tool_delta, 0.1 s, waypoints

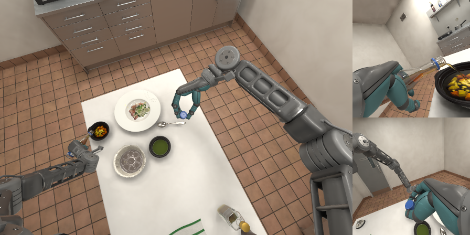R 27 503 204, -15 69 -71, -98 -3 18, 16, tips 15 32 124, 22 65 125, 4 59 125, -12 58 122. L -574 926 188, -36 88 32, 76 47 -44, 1, tips 14 -13 124, 20 -29 98, 6 -30 89, -9 -30 87. Base. Head 11 69. Camera 980, 0 93 36, 100 0 0

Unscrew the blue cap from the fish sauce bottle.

R500500500500500500485t506525491i498477490m500499499 L500500500500502499499t499497500i500504496m501502496r500501495 B500500500 E499499
